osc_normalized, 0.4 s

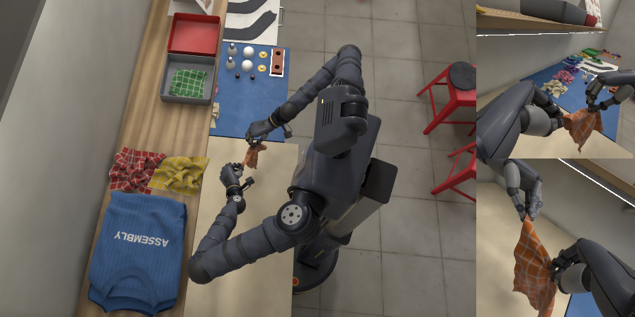R 334 -153 235, 2 25 -97, 86 49 14, 0, tips 16 48 121, 21 59 126, 3 57 125, -12 59 121, -27 53 109. L 354 -23 269, -15 -73 -66, -94 32 -13, 0, tips 13 -37 125, 19 -50 125, 5 -48 125, -13 -47 122, -27 -49 109. Base. Camera 137 553 1784, 14 -37 -92, -92 -39 1

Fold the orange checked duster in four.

[0.002, 0.002, -0.002, 0.000, 0.000, 0.000, 1.00, 0.000, 0.000, 0.000, 0.000, 0.000, 0.000, 0.000, 0.000, 0.000, 0.000, 0.000, 0.000, 0.000, 0.000, 0.000, 0.001, 0.003, 0.001, 0.000, 0.000, 0.000, 1.00, 0.000, 0.000, 0.000, 0.000, 0.000, 0.000, 0.000, 0.000, 0.000, 0.000, 0.000, 0.000, 0.000, 0.000, 0.000, -0.364, -0.031, 0.273]
